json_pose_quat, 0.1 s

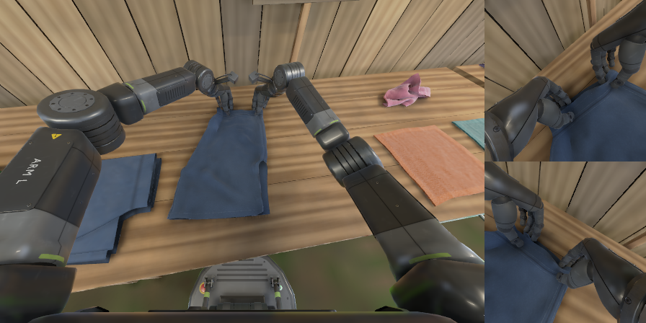R 713 -58 819, -9 23 -97, 98 22 -4, 13, tips 15 29 125, 21 54 126, 4 60 126, -12 61 121, -28 62 110. L 718 54 819, -6 -22 -97, -98 19 2, 17, tips 15 -28 125, 21 -59 126, 4 -60 126, -12 -60 122, -28 -62 109. Base. Head 0 47. Camera 144 0 1264, 56 0 -83, 0 -100 0
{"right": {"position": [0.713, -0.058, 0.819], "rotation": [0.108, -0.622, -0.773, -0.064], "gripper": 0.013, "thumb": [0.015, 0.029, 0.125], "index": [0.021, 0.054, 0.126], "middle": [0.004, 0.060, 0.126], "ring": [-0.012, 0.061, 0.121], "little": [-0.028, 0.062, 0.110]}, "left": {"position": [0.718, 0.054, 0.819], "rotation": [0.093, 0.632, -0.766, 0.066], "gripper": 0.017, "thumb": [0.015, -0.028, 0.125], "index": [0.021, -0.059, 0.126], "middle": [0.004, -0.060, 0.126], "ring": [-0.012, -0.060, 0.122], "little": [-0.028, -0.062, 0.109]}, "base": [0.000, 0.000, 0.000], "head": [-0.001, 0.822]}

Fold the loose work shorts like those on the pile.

{"right": {"position": [0.711, -0.059, 0.813], "rotation": [0.109, -0.623, -0.772, -0.063], "gripper": 0.000, "thumb": [0.015, 0.036, 0.124], "index": [0.021, 0.046, 0.124], "middle": [0.004, 0.054, 0.125], "ring": [-0.012, 0.056, 0.121], "little": [-0.028, 0.056, 0.110]}, "left": {"position": [0.717, 0.054, 0.815], "rotation": [0.092, 0.632, -0.767, 0.066], "gripper": 0.010, "thumb": [0.015, -0.029, 0.124], "index": [0.021, -0.052, 0.125], "middle": [0.004, -0.054, 0.125], "ring": [-0.012, -0.055, 0.122], "little": [-0.028, -0.056, 0.109]}, "head": [0.001, 0.821]}
